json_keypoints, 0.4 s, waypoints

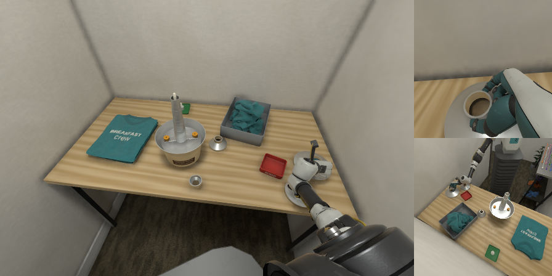R 342 -723 48, 59 -48 -65, -64 -77 -2, 33, tips 14 14 124, 15 78 125, 6 45 63, -10 43 56, -22 41 51. Base. Head -23 46. Camera 65 -38 750, 64 -27 -72, -39 -92 0
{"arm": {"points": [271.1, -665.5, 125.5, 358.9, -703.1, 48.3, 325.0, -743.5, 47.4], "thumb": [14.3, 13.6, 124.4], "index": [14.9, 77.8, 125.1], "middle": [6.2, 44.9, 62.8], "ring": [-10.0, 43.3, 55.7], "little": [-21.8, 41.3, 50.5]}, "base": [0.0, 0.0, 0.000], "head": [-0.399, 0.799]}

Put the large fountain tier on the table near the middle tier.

{"arm": {"points": [271.1, -665.2, 124.6, 361.4, -700.0, 47.4, 322.5, -746.3, 46.4], "thumb": [14.7, 6.3, 124.5], "index": [14.9, 85.5, 125.3], "middle": [6.2, 44.4, 64.3], "ring": [-10.0, 42.9, 56.6], "little": [-21.2, 40.8, 50.9]}, "head": [-0.397, 0.799]}
